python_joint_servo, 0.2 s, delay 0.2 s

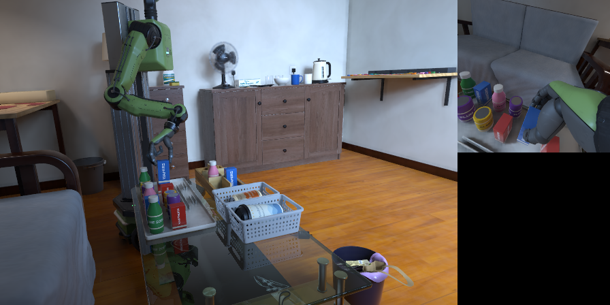R joints -18 33 99 -106 159, 239 -471 581, 19 -29 -94, -86 -52 -1, 42, tips 15 18 124, 24 74 125, 7 75 125, -10 42 57. Torso joints 572. Base. Camera 733 -1605 903, -18 95 -24, 98 18 -4
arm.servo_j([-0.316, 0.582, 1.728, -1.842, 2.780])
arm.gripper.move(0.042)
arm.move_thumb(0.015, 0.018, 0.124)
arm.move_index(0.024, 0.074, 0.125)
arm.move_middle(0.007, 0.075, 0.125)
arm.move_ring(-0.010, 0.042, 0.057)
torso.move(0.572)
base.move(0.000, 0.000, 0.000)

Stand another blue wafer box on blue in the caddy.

arm.servo_j([-0.316, 0.578, 1.722, -1.836, 2.781])
arm.gripper.move(0.027)
arm.move_thumb(0.015, 0.029, 0.123)
arm.move_index(0.023, 0.069, 0.125)
arm.move_middle(0.007, 0.069, 0.124)
arm.move_ring(-0.010, 0.042, 0.056)
torso.move(0.598)
